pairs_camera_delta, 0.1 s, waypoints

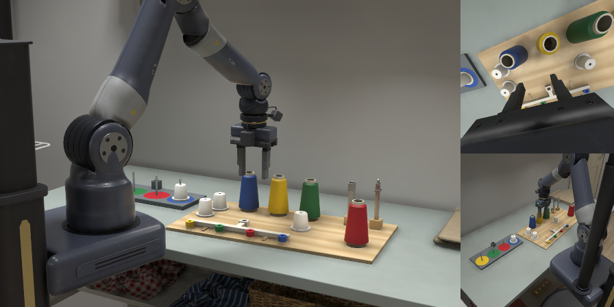R 60 48 1702, 0 97 24, 87 11 -48, 55. Camera 544, 0 -98 -21

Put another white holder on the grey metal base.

position x=+95 y=+35 z=-68 rotation rx=+1.8 ry=+1.0 rz=-1.3
